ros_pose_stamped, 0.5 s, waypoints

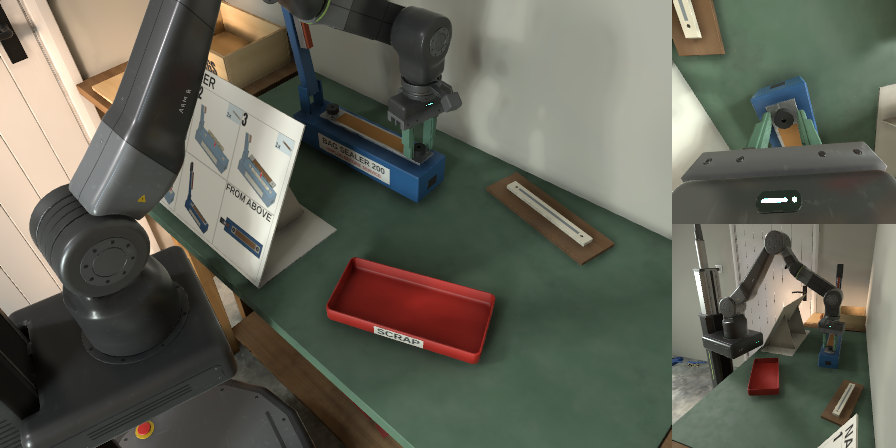R 641 69 100, 0 0 -100, -100 -8 0, 36. Base. Camera 144 -604 736, 29 64 -71, 87 -48 -7
pose: {position: {x: 0.6415, y: 0.0687, z: 0.1005}, orientation: {x: 0.734, y: -0.679, z: 0.001, w: 0.001}}
gripper: {position: 0.0364}
base: {forward: 0.0000, left: 0.0000, turn_left: 0.000}

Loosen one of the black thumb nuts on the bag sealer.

pose: {position: {x: 0.6420, y: 0.0680, z: 0.1010}, orientation: {x: 0.470, y: -0.883, z: 0.001, w: 0.002}}
gripper: {position: 0.0204}
base: {forward: -0.0001, left: 0.0001, turn_left: 0.000}
